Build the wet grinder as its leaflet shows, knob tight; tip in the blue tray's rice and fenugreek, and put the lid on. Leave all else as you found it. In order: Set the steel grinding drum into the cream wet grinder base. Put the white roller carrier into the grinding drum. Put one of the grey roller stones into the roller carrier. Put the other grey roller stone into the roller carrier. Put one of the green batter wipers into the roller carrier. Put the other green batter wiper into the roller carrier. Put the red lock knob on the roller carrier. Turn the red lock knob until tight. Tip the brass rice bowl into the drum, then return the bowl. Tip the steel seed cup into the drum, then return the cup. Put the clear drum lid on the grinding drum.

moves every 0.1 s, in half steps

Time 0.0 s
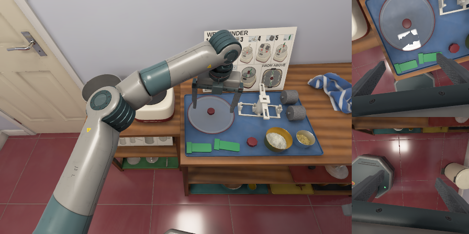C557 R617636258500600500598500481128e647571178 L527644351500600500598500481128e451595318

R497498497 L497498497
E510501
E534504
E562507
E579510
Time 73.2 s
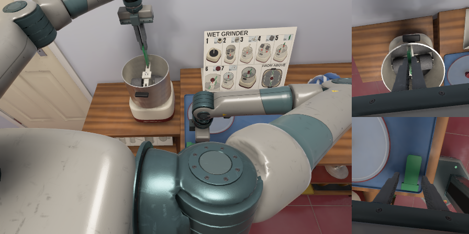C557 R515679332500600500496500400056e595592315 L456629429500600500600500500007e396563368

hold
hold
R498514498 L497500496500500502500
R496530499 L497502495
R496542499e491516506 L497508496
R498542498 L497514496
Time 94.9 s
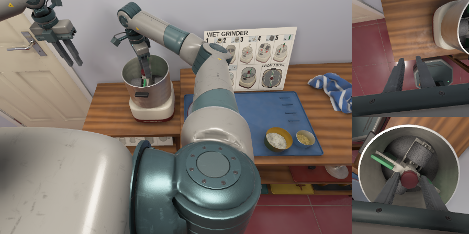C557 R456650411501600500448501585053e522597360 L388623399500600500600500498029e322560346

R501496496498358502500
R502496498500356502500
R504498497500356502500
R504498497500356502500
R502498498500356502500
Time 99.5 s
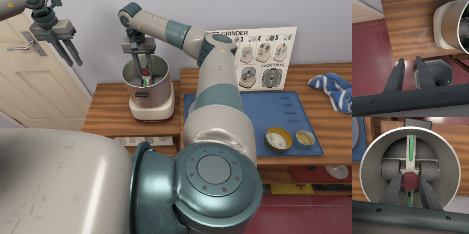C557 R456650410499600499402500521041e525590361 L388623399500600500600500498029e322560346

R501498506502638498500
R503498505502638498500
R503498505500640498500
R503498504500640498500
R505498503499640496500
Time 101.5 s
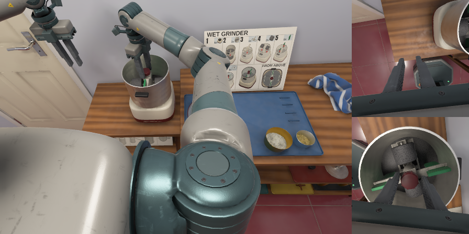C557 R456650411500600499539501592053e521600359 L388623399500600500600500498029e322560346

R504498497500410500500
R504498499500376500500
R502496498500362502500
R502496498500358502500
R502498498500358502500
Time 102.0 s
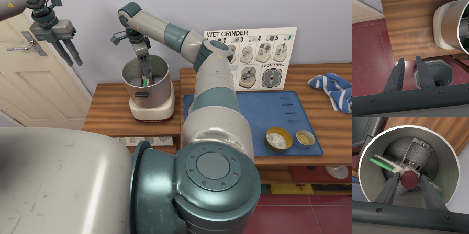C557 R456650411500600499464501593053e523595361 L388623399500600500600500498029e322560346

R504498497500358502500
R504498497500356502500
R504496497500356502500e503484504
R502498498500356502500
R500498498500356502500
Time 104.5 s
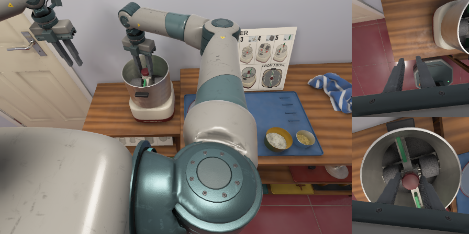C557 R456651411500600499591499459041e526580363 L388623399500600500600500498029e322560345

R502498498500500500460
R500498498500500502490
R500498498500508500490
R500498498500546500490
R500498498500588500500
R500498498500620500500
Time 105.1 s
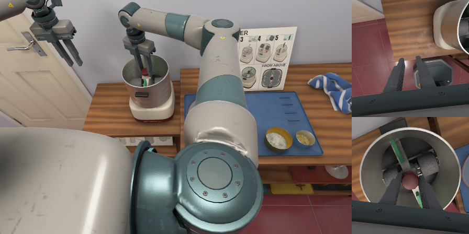C557 R456651411500600499581499442041e526580363 L388623399500600500600500498029e322560346

R500498498500634500500e493522497
R500498498500640500500
R498498500500642500500
R498498500500642500500
R498498500500642500500
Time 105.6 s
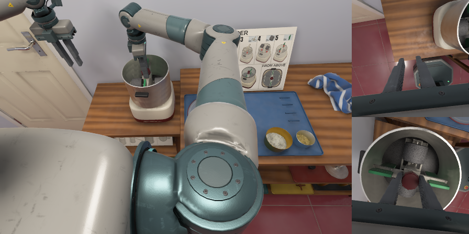C557 R456651411500600499498499400041e526584363 L388622399500600500600500498029e322560346

R498498500500642498500
R498498502500642498500
R498498502500642500500
R498498502502642500500
R499498504502642500500
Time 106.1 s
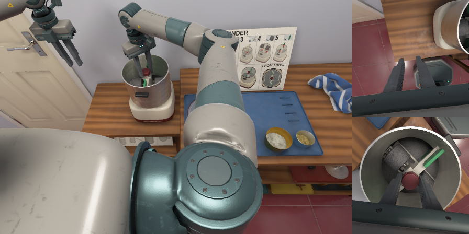C557 R456651410500600499415499448041e526587362 L388622399500600500600500498029e322560346

R499496504502642500500
R501496504502642498500
R501496504502642498500e485524497
R501496506502642498500
R503496505502642498500
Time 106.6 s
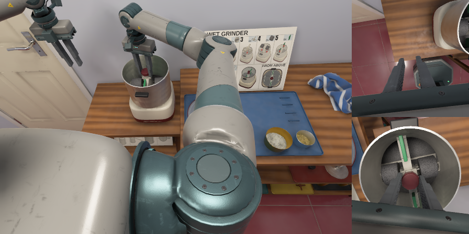C557 R456651410499600499410499543041e525592361 L388623399500600500600500498029e322560346

R503496505501642496500
R503496504499642496500
R505496503499642496500
R505496503500638498500
R505496503500620498500
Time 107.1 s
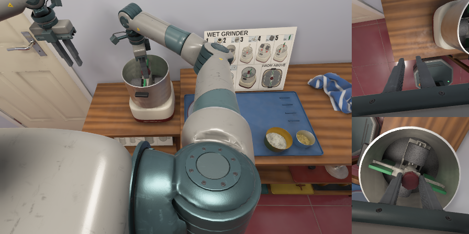C557 R455651411499600500487500599041e523597360 L388623399500600500600500498029e322560346

R504496501498594498500
R504496501498560498500
hold
hold
hold
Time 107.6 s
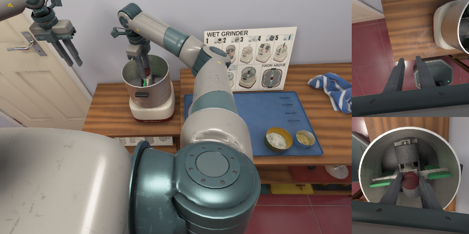C557 R455651411500600500529500596041e522599359 L388623399500600500600500498029e322560346

hold
R504496501498502500512
hold
hold
R501496496500500500500
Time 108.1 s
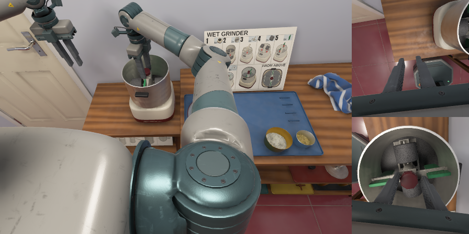C557 R456651411500600499530501595053e522599359 L388623399500600500600500498029e322560346

R501496496500492500500
R501498496500454500500
R502498498500410500500
R502498498500378502500
R504498497500364502500
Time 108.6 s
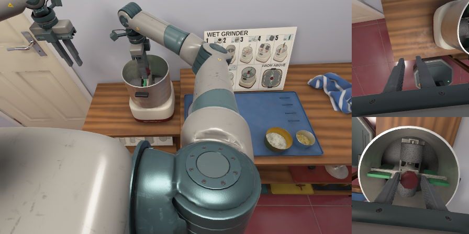C557 R456651411500600499501501600053e522596360 L388623399500600500600500498029e322560346

R504498497500360502500
R504496497500358502500
R502498498500356502500
R502498498500356502500
R502498498500356502500
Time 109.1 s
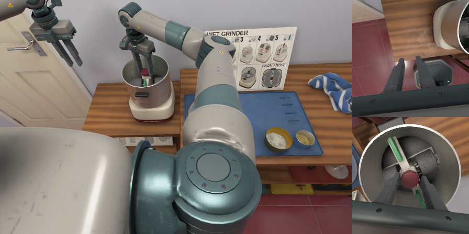C557 R456651411500600499411500546053e525591361 L388623399500600500600500498029e322560345

R502498498500358502500
R502496498500358500500
R502498498500358502500
R502498498500358502500e498490502
R502498498500358502500
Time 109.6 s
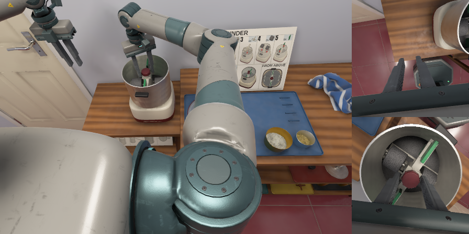C557 R456651411500600499414500449053e525587362 L388623399500600500600500498029e322560345

R502498498500358502500
R504498497500356500500
R504498497500356500500
R504498497500356500500
R502496498500358502500
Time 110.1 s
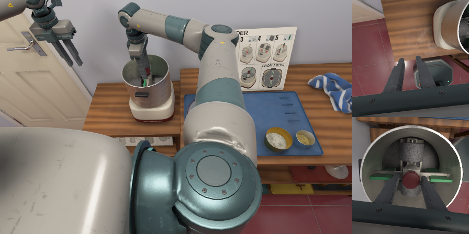C557 R456651411501600499499499400053e526583363 L388623399500600500600500498029e322560345

R502496498500358502500
R502498498500358502500
R502498498500358500500
R502498498500358500500
R502498498500358500500
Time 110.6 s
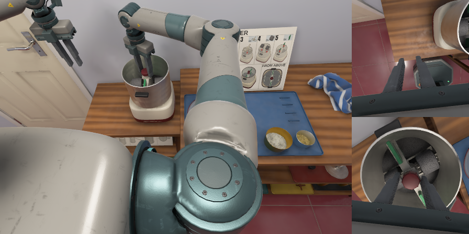C557 R456651411500600500584500446053e526580363 L388623399500600500600500498029e322560345

R502498498500358500500
R504498497500360500500
R504498497500380500500
R504498497500404500500
R502498498500442500500
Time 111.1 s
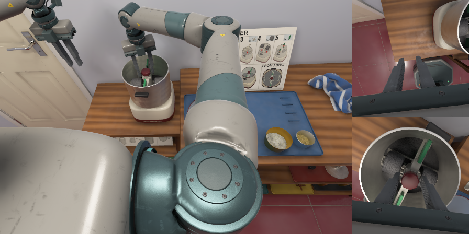C557 R456651411500600500594500534053e527578364 L388623399500600500600500498029e322560345

R502500498500470500500
hold
hold
R502498498
R502498498500500500460
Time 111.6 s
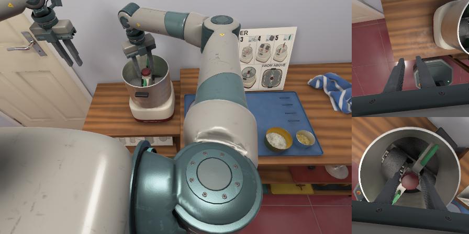C557 R456651411500600500589500546053e526578364 L388623399500600500600500498029e322560345

R502498498500500500460
R502498498500500500460
R504498497500500500490
R504498497500508500490
R504498497500544500490
R504498497500584500500
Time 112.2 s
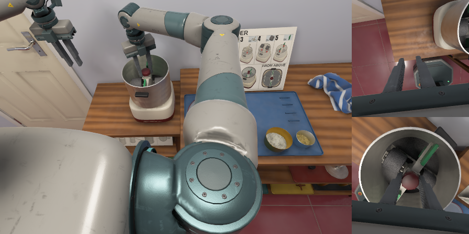C557 R456651411500600500591500541041e526578364 L388623399500600500600500498029e322560345

R502498498500616500500
R502498498500630500500
R502496498500634500500e492518500
R502496498500636500500
R502496498500636500500 L502498498
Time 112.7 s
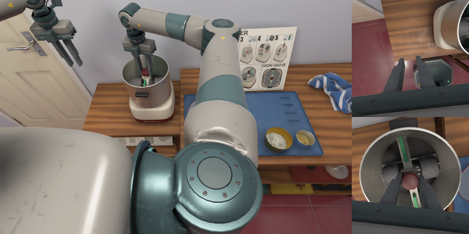C557 R456651411500600500590500456041e527581363 L388623399500600500600500498029e322560346

R500496498500636500500
R500496498500634500500
R500496498500634500500
R498496500500634498500
R498496500500636498500
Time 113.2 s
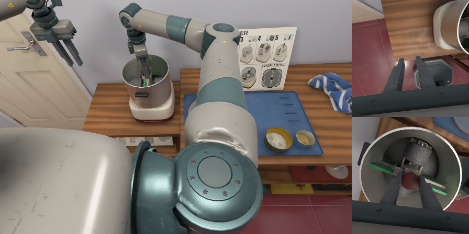C557 R456651411500600500515500401041e527583363 L388623399500600500600500498029e322560346

R498496500500636500500
R498496500500636500500
R498496502500636500500
R498496502500636500500
R498496502502636500500e489524496
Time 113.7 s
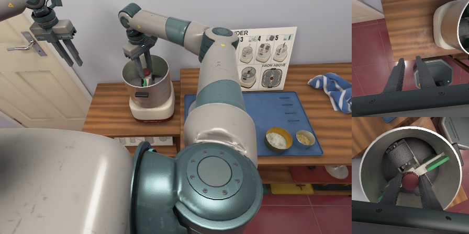C557 R456651410501600499434500425041e526586362 L388623399500600500600500498029e322560346

R499496504502636500500
R499496504502636500500
R499496504502636500500
R501496504502636500500
R501496506502634498500
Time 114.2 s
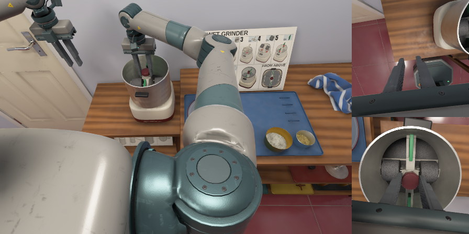C557 R456651410499600499402500521041e525591361 L388623399500600500600500498029e322560346

R501496506502634498500
R503496505502632498500
R503496504500616498500
R503496504500592498500
R503496504500560498500
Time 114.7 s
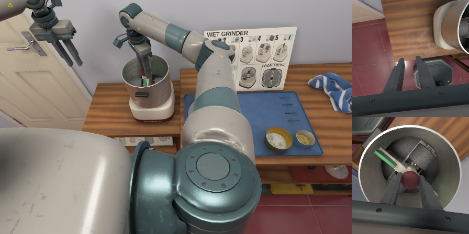C557 R456651411499600499446500584041e524594360 L388623399500600500600500498029e322560346

R500496500
hold
hold
hold
hold
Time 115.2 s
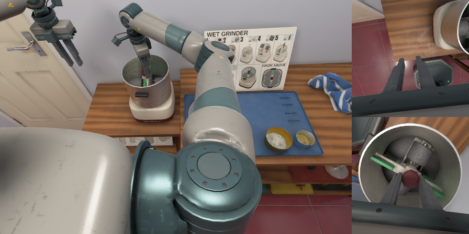C557 R456651411500600499462501593040e524595360 L388623399500600500600500498029e322560346

R498496500500518500500
R498496500500532500500
R498496500502538500500
R498496500502534500500
R496496501502524502500
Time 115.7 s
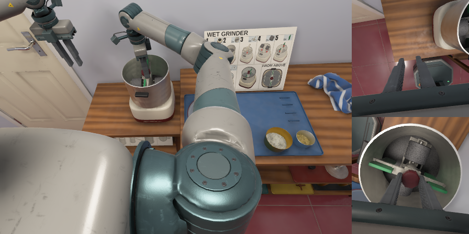C557 R456651411501600499479501598040e523596360 L388623399500600500600500498029e322560346

hold
hold
hold
hold
R496496501500506502514
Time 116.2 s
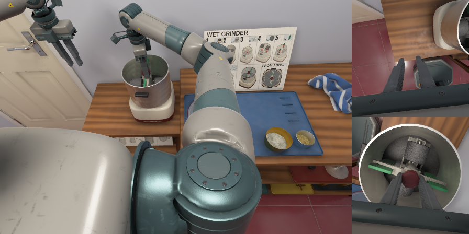C557 R456651411500600499482501598041e523596360 L388623399500600500600500498029e322560346

hold
hold
hold
R504482497502500500500
R504456497
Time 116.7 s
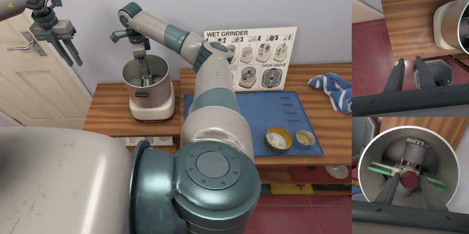C557 R456650411500600499484501599054e523596360 L388623399500600500600500498029e322560346

R516426491500494498519e517442513
R540408476496484499500e546406515
R579416458489470496540e583388506
R614444438485456495535e606404491
R640474425478446494519e616430477
